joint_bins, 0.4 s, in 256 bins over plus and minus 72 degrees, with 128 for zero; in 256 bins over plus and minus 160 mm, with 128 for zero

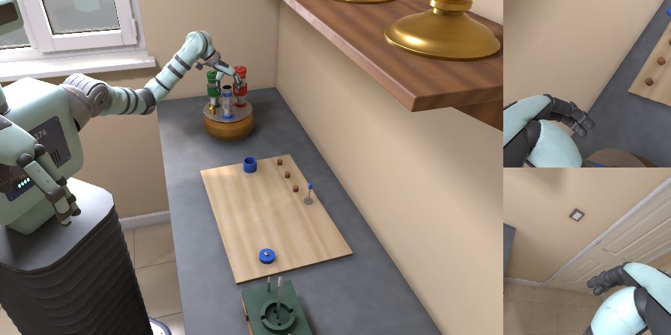R joints 124 67 -70 69 135 -121 72, 496 -261 632, 0 0 -100, 100 0 0, 81, tips 13 -10 103, 18 89 104, 3 90 105. L joints -10 54 68 90 93 -119 22, 211 720 252, -1 1 -100, -90 -44 0, 50, tips 12 -7 105, 21 -70 105, 6 -70 106. Torso joints 353. Base. Camera 841 -446 920, -33 71 -62, 91 42 0

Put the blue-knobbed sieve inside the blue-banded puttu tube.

128 128 128 128 128 128 128 255 128 128 128 128 128 128 128 128 128 134 121 108 149 123 130 147 81 128 118 128 127 136 128 128 137 128 128 128 128 128
